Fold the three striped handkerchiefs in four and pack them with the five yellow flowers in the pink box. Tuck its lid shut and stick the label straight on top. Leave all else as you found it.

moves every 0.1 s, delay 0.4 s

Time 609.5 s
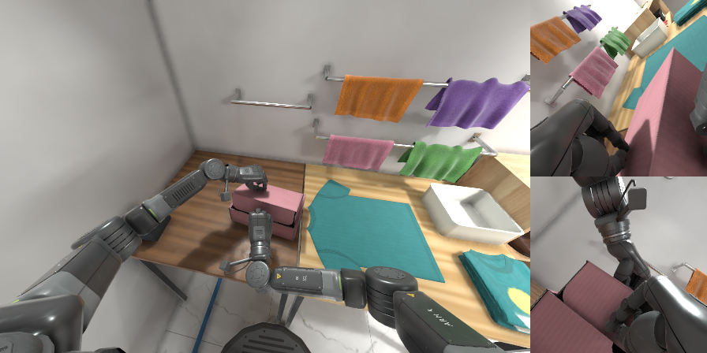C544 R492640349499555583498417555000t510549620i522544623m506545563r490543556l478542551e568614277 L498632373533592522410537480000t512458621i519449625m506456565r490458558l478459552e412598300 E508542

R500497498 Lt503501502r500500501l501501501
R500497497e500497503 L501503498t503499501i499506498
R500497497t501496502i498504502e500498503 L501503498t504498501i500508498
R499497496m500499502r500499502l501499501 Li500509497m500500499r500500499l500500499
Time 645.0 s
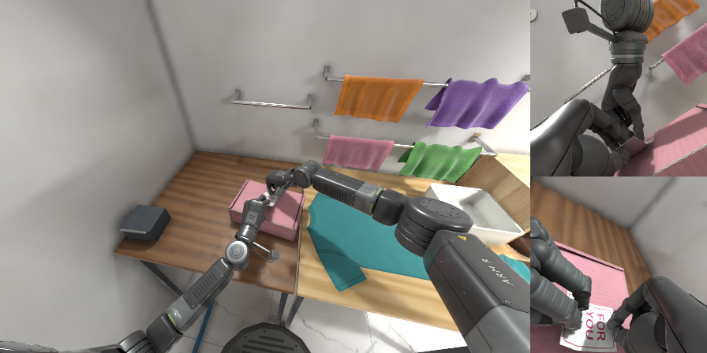C544 R508640375491599510431487571000t510545621i521549625m506544569r490541561l478540555e580579297 L500639359526555580484584448000t515458623i524448625m506447625r490457556l478458551e430633251 E508542

R500502498t503503500i499497499m500500498r500501498l500501499
R500503498t504504500i499496499m500500497l500501498
R501504498t504505500i499495498r500501498
R500499499500500500500t505506499i499493497m500501498r500501498l501500498
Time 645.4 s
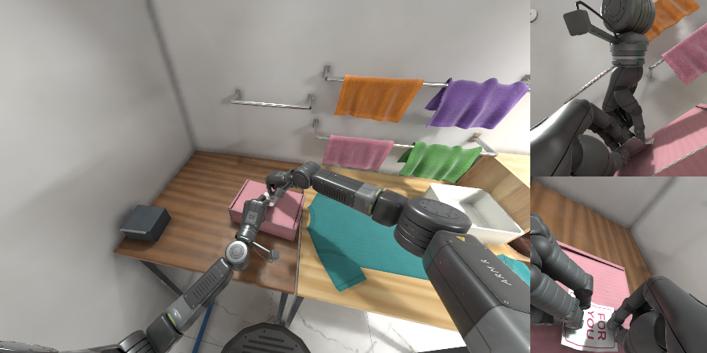C544 R508641375490599510431486571000t510545621i521549625m506544569r490541561l478540555e580580297 L500639359526555580484584448000t515458623i524448625m506447625r490457556l478458551e430633251 E508542

Rm500501498r500501498
R500499500t506506499m500501498r500501498l500501498
hold
Ri500493497m500500499
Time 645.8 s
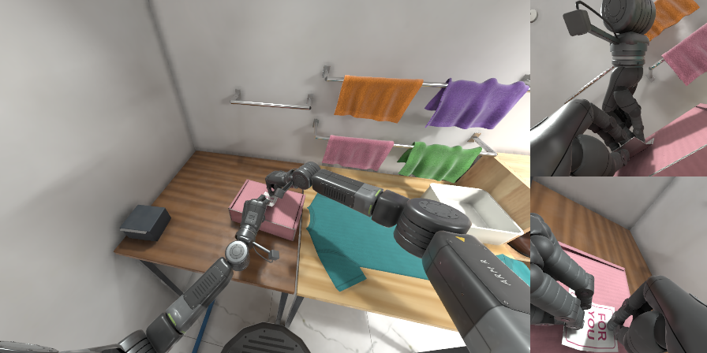C544 R507641375490599510431486571000t510547622i520548625m506544566r490542558l478541553e580580297 L500639359526555580483584448000t515458623i524448625m506447625r490457556l478458551e430633251 E508542

hold
Rt507505499i500494498
Rt506501500i500497499m500500499r500500499
Rt505499501i499500500m500499502r500499501l501499502
